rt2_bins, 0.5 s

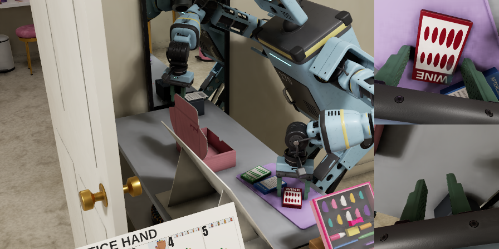R 559 -114 164, 2 -14 -99, 79 -61 10, 29. L 356 444 21, 0 0 -100, 84 -54 0, 72. Base. Camera 1030 1490 875, -27 -85 -44, -95 32 -3

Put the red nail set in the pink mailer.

0 128 128 128 128 128 128 188 128 128 128 128 128 128 136 128 128 128
